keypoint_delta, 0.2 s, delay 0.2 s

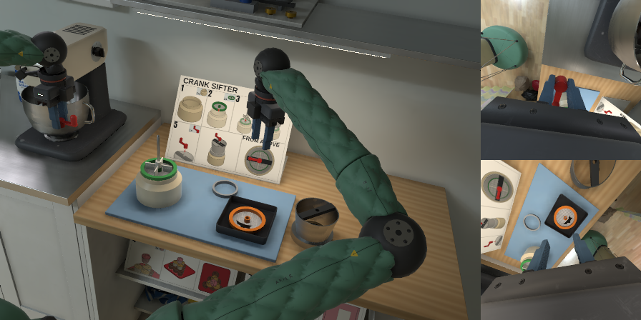R 109 585 993, -1 100 0, 49 1 -87, 46. L -447 618 1060, 0 100 0, 28 0 96, 23. Camera 872, 5 55 83, 100 -9 0

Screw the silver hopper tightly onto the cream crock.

R600500472501500501501499501 L500500500493499478506499522
